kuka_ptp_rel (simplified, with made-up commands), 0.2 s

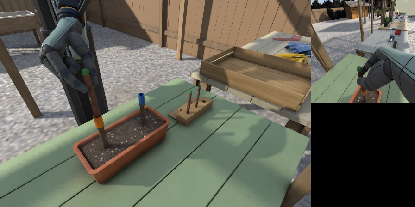R joints -5 15 124 -21 -90 71, 673 -5 300, 56 29 -77, 46 -89 0, 1, tips 20 42 148, 21 70 150, 8 54 76, -13 51 68. Torso joints 761. Camera 1048 -18 495, -71 37 -60, 46 89 0

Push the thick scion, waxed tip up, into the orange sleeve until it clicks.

PTP_REL {A1 -0.01, A2 -0.31, A3 -0.26, A4 -0.01, A5 0.53, A6 0.21}
GRIP(0.0)
SET_thumb({thumb_x -2.0, thumb_y -12.1, thumb_z 4.0})
SET_index({index_x -2.0, index_y 12.0, index_z 4.0})
